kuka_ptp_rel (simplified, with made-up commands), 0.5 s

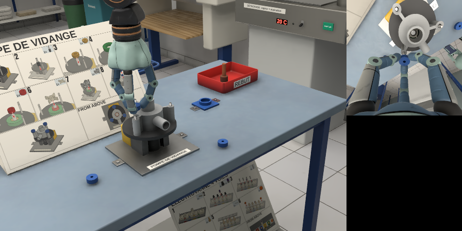R joints -36 33 82 -5 59 -161, 453 331 148, -1 1 -100, -95 -32 0, 20, tips 0 -17 146, 16 9 146, -16 9 146. Torso joints 274. Base. Camera -247 751 514, 72 -54 -44, -62 -78 -5

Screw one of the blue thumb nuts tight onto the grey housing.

PTP_REL {A1 0.22, A2 0.37, A3 0.13, A4 -0.04, A5 -0.57, A6 -3.48}
GRIP(5.1)
